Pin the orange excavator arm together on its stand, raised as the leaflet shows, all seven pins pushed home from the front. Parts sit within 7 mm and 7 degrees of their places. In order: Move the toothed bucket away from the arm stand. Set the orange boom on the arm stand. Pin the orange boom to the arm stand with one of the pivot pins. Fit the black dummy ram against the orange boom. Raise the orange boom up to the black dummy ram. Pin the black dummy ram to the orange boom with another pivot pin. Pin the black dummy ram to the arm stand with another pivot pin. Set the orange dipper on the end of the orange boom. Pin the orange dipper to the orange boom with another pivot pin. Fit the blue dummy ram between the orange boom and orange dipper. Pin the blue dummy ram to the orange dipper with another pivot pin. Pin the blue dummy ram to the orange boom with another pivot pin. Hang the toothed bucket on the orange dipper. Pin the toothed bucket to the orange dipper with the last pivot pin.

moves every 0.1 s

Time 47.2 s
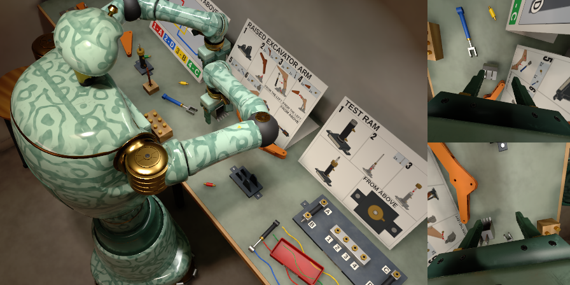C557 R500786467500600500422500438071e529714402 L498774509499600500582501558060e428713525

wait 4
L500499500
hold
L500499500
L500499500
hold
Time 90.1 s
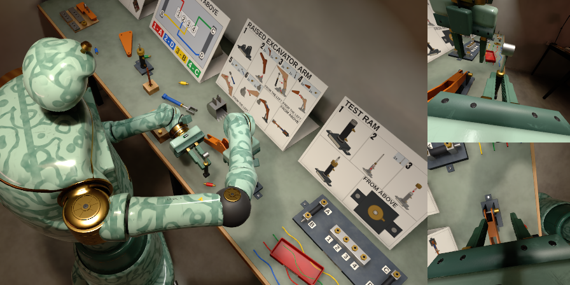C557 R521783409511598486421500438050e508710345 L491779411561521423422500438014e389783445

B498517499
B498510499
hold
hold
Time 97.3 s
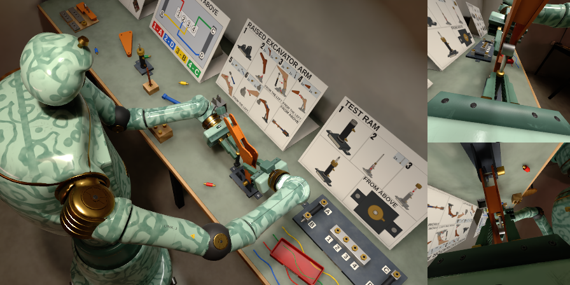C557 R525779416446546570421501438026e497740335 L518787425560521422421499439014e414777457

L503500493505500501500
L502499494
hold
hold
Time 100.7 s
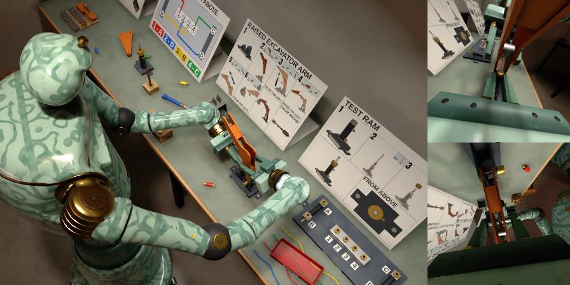C557 R526779415445546570421501438048e497739335 L524788417559525424421501439014e419774453

R515486480e501498500
R517484476e502496500
R516485478e503495502
R510491486e502496503
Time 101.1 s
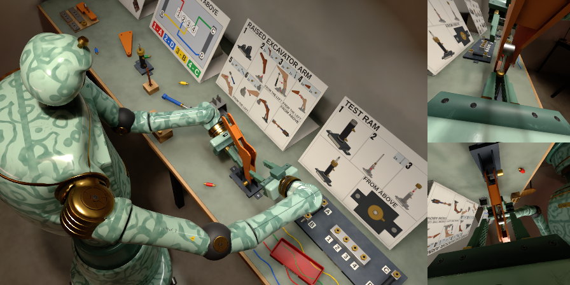C557 R532773407446546570421501438048e498738335 L524788417559525424421501439014e419775453

hold
hold
hold
R500499500
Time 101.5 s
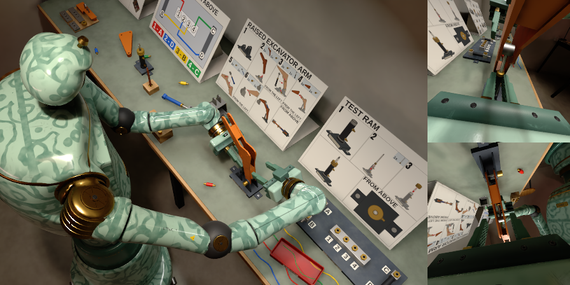C557 R533772405445546570421500438048e498738336 L524788417559525423421501439014e419774453

Le500500515
L500499500e500499532
L500499501e501496540
L499499500500500500500e503492540
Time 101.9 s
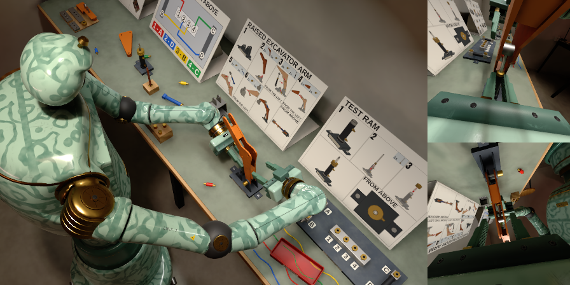C557 R534772405445546570421500438048e498738336 L524788417560525424421501439014e419774464

Le505488537
Le507485535
Le509483532
Le511482528
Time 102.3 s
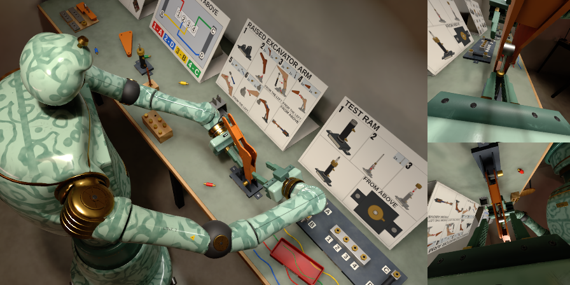C557 R534772405445546570421500438048e498737336 L524788417560525424421501439014e422768479

Le511481524
Le512480521
Le512480517
L499500500e511482514
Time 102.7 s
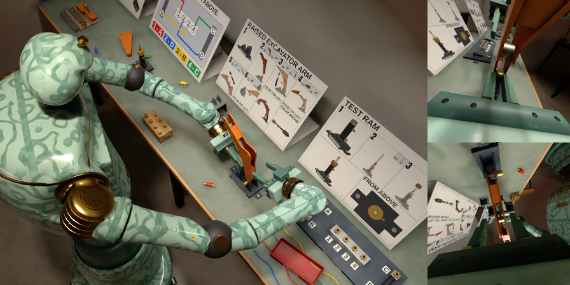C557 R534772405445546570421500438048e498737336 L524788417560525424421501439014e427759489

Le508488508
hold
L500499499
hold
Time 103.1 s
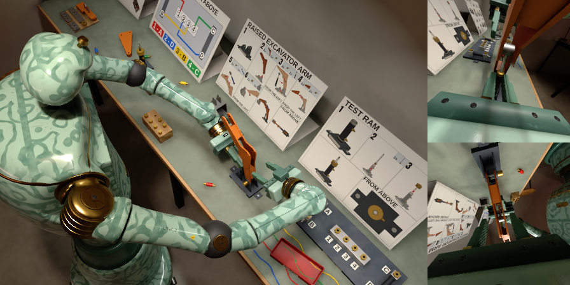C557 R534772405445546570421500438048e498737336 L524788417560525424421501439014e429756491

hold
hold
R493500498502508503500e489518478
R485501495503517507483e477532456
R477502491504525511500
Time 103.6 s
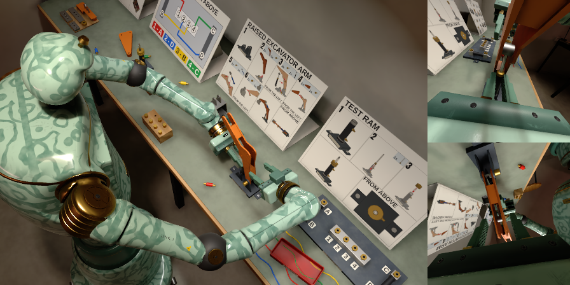C557 R531772404452542577414497448043e493744326 L524788417560525424421501439014e429756491

R470502491504530515481
R463505494503532517500
R458507499501531517500
R455509505498526515500
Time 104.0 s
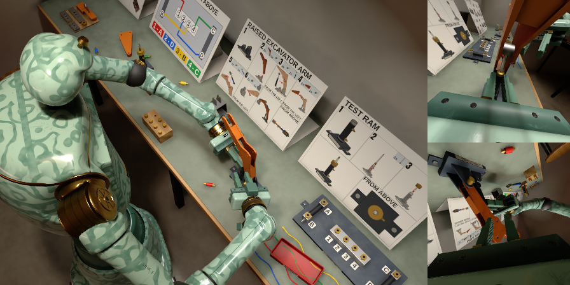C557 R516775402485533593403477492024e472754300 L524788417560525424421501439014e429756491

R454510511496521513500
R454511517494514510500
R455511522493508507500
R458511526491504504500e499513512
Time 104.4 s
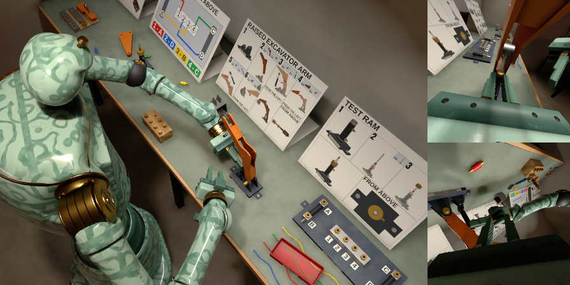C557 R499779408500539592408463516024e466753292 L524788417560525424421501439014e429756491

R460511529490501502500
R462511532489498500500
R465510533488496498500
R466510534487495496500
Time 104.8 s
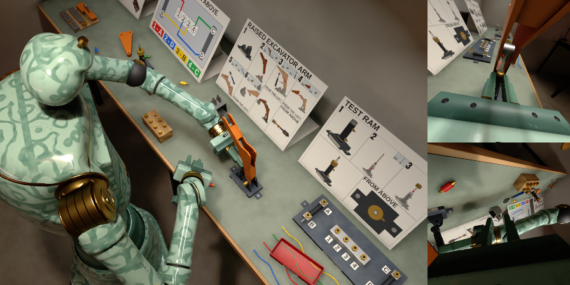C557 R479784423498554584409465521024e465764306 L524788417560525424421501439014e429756491

R466510535487493495500
R467509537487491494500
R469509537487490493500
R470508538487490492500e504506562
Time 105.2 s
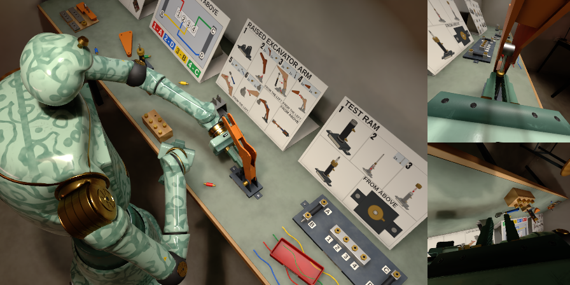C557 R465789439494569572404477514024e468771330 L524788417560525424421501439014e429756491

R470508539487489491500e501502565
R472507539487488490500
R474506538487488490500
R479504531490490491500
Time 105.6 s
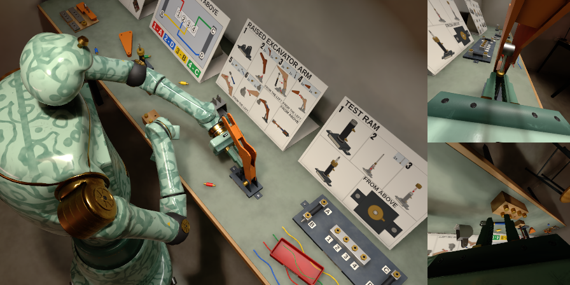C557 R452792457494583556400493500024e469770359 L524788417560525424421501439014e429756491

R484503523493492493500
R491501512496495496500
hold
hold
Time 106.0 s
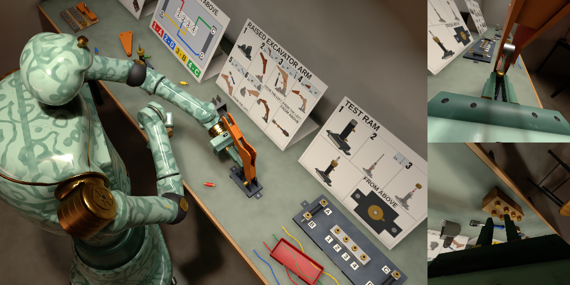C557 R448793463496587549400500492024e467767369 L524788417560525424421501439014e429756491

hold
hold
hold
R500500500
R500501499
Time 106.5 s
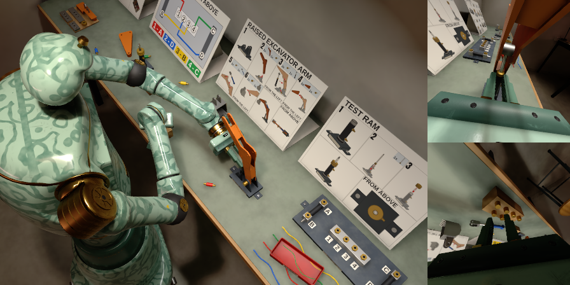C557 R448793463496587549400500492024e467767369 L524788417560525424421501439014e429756491

hold
hold
hold
R498506500501500501497
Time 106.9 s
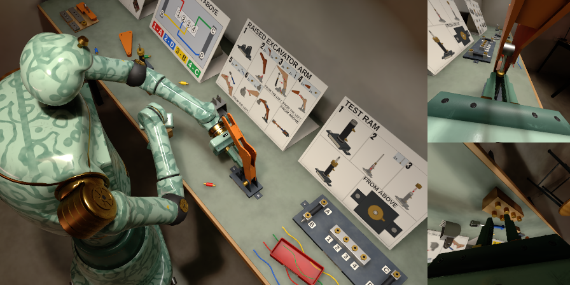C557 R448793463496587549400500492024e467767368 L524788417560525424421501439014e429756491

R496514500
R497518500
R498518499
R499511499
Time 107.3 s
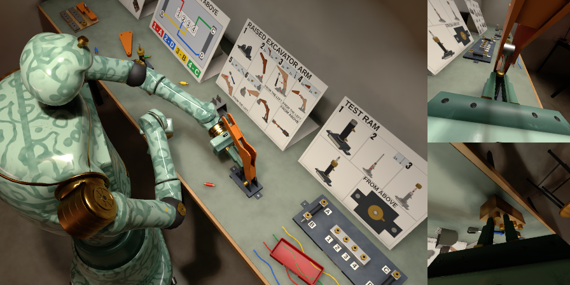C557 R447800463495586550400499492021e465769366 L524788417560525424421501439014e429756491

hold
hold
R499500500500500500479
hold
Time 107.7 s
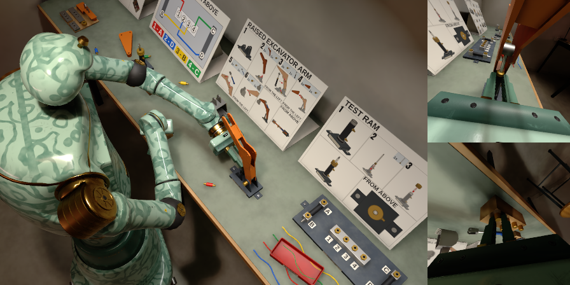C557 R447801463495586550400499492012e465769366 L524788417560525424421501439014e429756491

hold
hold
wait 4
R499491500
R499480500
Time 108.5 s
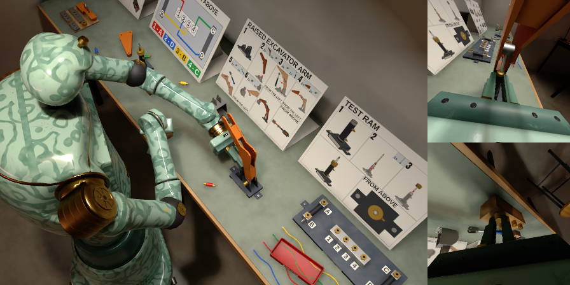C557 R447799463495586550400499492012e465769366 L524788417560525424421501439014e429756491

R501466499
R505458496501501498500
R520468484503502491500
R535483471504503485500
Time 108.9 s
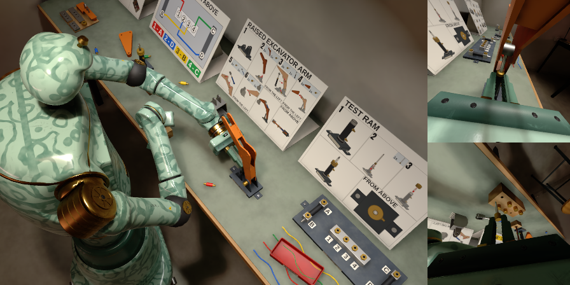C557 R453785458504585553400508494012e470766366 L524788417560525424421501439014e429756491

R540494462504502482500
R539500459504500481500
R538505458503498480500
R536507457501497480500
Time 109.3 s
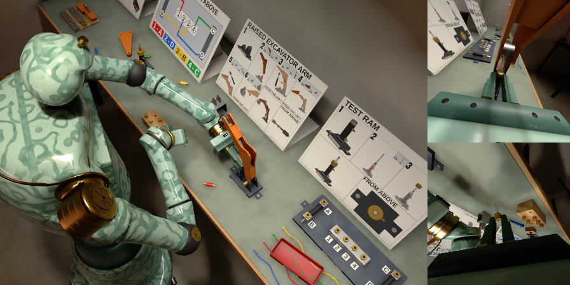C557 R469786441526577558407536494012e477766346 L524788417560525424421501439014e429756491

R534508456500496480500
R533509456500494480500
R532509456500492479500
R532508457500491477500
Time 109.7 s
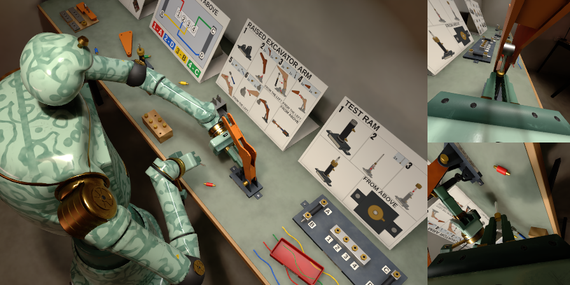C557 R484790421544566561424563486012e480759321 L524788417560525424421501439014e429756491

R533506458500489474500e500469444
R533502461500486472500
R532493468501482469500
R528484478503480467500
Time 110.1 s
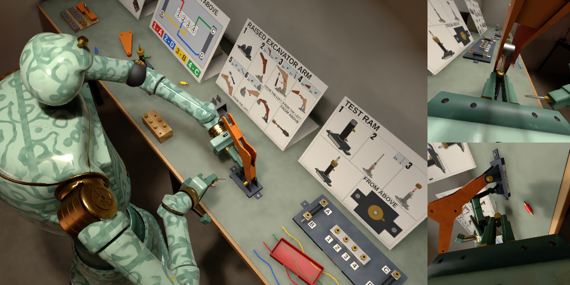C557 R499789406552543573464589473012e479745298 L524788417560525424421501439014e429756491

R523472492505479467500
R518464505506480469500
R512464512506483475500
R506470514505488483500e504496501
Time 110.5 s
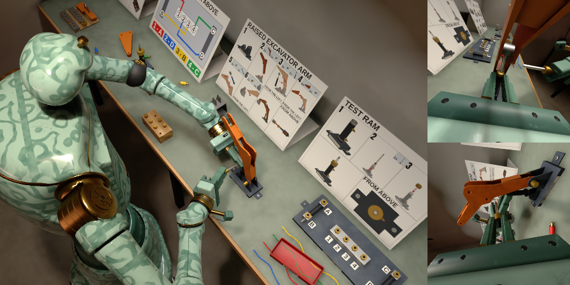C557 R505775408542517589511597477012e477739291 L524788417560525424421501439014e429756491

R502482509503493491500e504497503
R500494503502498497500e502499501
R500498500501500499500e500501500
hold
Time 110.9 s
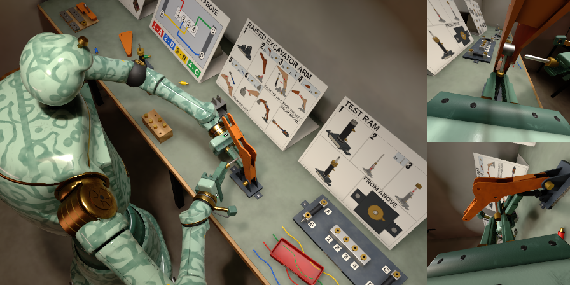C557 R506773409540513591516596479012e478738292 L524788417560525424421501439014e429756491

hold
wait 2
R503500502501499500500 L501499499495501497500
R506501503502499500500 L502499500491501494500
L501501501493500496500
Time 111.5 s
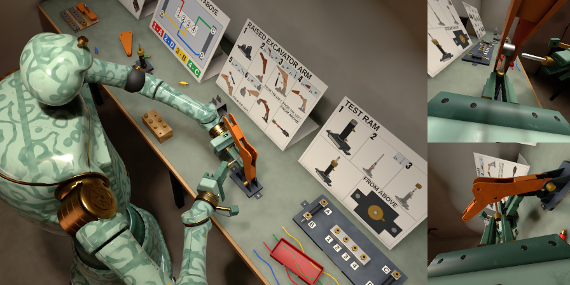C557 R507773410539512591517597480012e478739292 L524788417559520422420501440014e427761486

R501500500
hold
hold
hold
hold
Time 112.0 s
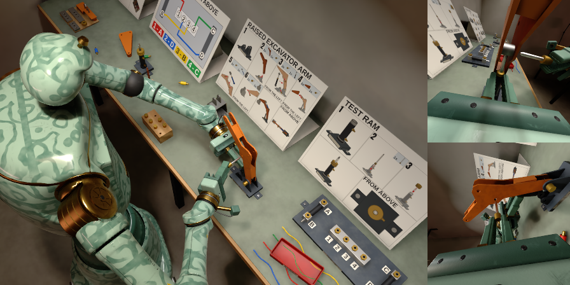C557 R508773410539511591516597481012e478739293 L524788417560515421420500439014e426763485

hold
L501499499
hold
hold
hold
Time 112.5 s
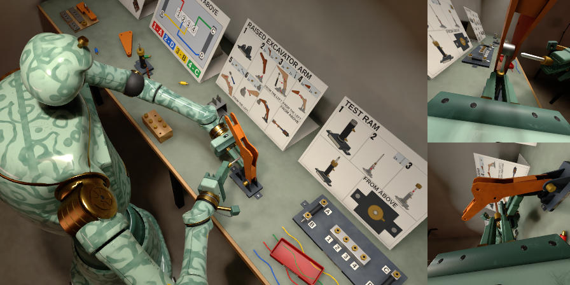C557 R508773410539511591516597481012e478739292 L525788417560515421420500439014e426762485

hold
R502498500499500500500 L499500500
R503497500498500501500 L499500500501500500500
R502498500
R501499501
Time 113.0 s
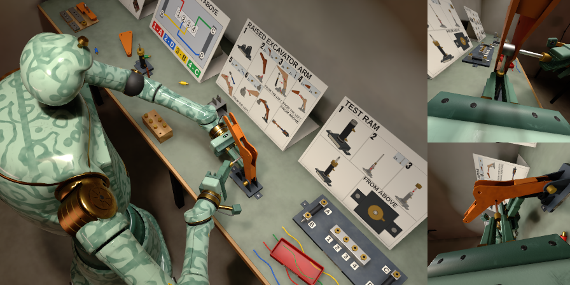C557 R509772410539513591516597479012e479738292 L524788417560516422420501439014e426762485

R503500503
R506500505
R508499506
R508499505
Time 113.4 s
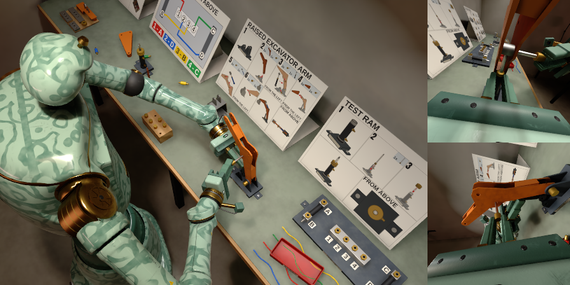C557 R511773412539513591515597479012e480738294 L525788417560516422420500439014e426762485

R505499503500501500500
hold
hold
R499499499500500500500
hold
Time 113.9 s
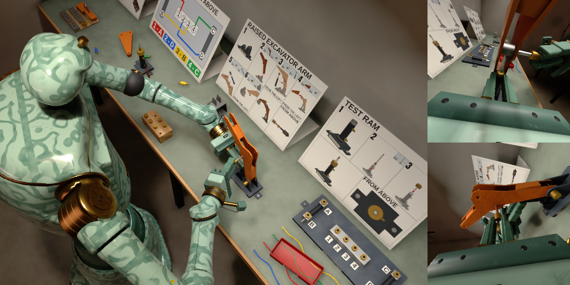C557 R512772413539514591515597479012e481738295 L525788417560516421420501439014e426762485

R501499500
R505499504
R509499507
R510499508
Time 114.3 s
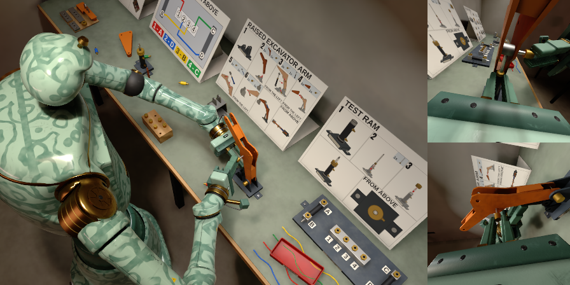C557 R515772415539514591515597479012e482739297 L525788417560516422420500439014e426762485

R510499507
R508499505
R505499503
R503499502
